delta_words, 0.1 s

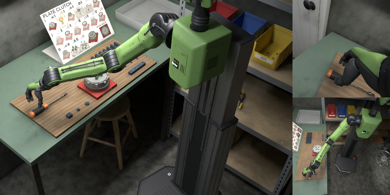R -483 1371 1393, -12 98 -15, -76 0 65, 51, tips 15 14 125, 24 80 126, 7 79 125, -10 40 66. Base. Camera 2317, 3 69 73, 100 -4 0

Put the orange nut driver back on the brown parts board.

R right 1 up 9 near 1 tipaway 1 open 18t500488500i500513500m500513500r500500500 B500500500
